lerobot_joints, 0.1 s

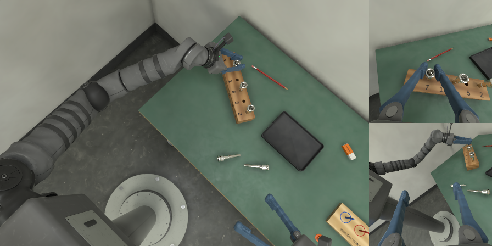R joints 2 43 18 119 -98 108 -59, 386 -242 229, 10 94 -33, 87 -24 -43, 124. L joints 50 21 -41 74 -148 61 -21, 778 97 94, 65 -44 -62, -56 -83 0, 18. Camera 311 -44 983, 17 15 -97, 67 -74 0
{"right_j1.pos": 1.8, "right_j2.pos": 43.2, "right_j3.pos": 18.4, "right_j4.pos": 119.4, "right_j5.pos": -97.8, "right_j6.pos": 108.0, "right_j7.pos": -59.4, "right_grip.pos": 100, "left_j1.pos": 49.9, "left_j2.pos": 21.2, "left_j3.pos": -41.2, "left_j4.pos": 74.1, "left_j5.pos": -148.4, "left_j6.pos": 61.2, "left_j7.pos": -21.1, "left_grip.pos": 14}

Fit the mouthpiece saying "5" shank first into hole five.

{"right_j1.pos": 1.8, "right_j2.pos": 43.2, "right_j3.pos": 18.4, "right_j4.pos": 119.5, "right_j5.pos": -97.8, "right_j6.pos": 108.0, "right_j7.pos": -59.4, "right_grip.pos": 100, "left_j1.pos": 51.1, "left_j2.pos": 21.7, "left_j3.pos": -41.4, "left_j4.pos": 75.3, "left_j5.pos": -148.6, "left_j6.pos": 62.9, "left_j7.pos": -20.5, "left_grip.pos": 0}
